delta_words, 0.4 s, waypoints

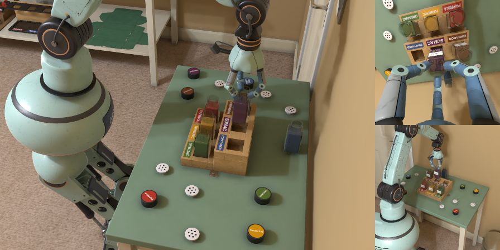R 152 743 961, -1 100 0, 81 1 59, 31, tips 0 -25 146, 19 11 146, -20 12 146. Base. Camera 954, 0 67 74, 100 0 0

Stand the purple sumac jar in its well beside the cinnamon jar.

R right 2 down 3 near 1 ccw 1 close 15t500515494i481489490m519489490 B500500500
